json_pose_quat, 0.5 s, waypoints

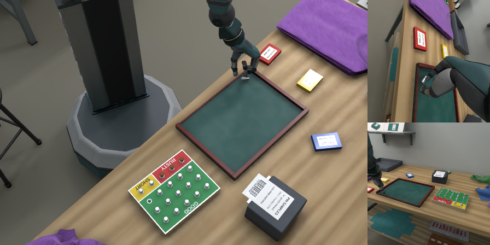R 412 349 41, 19 -26 -95, 33 93 -19, 9, tips 15 30 124, 15 64 126, 7 44 74. Camera 1164 -145 1133, -50 19 -84, 38 93 -1
{"arm": {"position": [0.412, 0.349, 0.041], "rotation": [0.115, 0.153, 0.975, -0.115], "gripper": 0.009, "thumb": [0.015, 0.030, 0.124], "index": [0.015, 0.064, 0.126], "middle": [0.007, 0.044, 0.074]}}

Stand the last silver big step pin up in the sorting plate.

{"arm": {"position": [0.409, 0.343, 0.035], "rotation": [0.115, 0.153, 0.975, -0.114], "middle": [0.006, 0.043, 0.074]}}
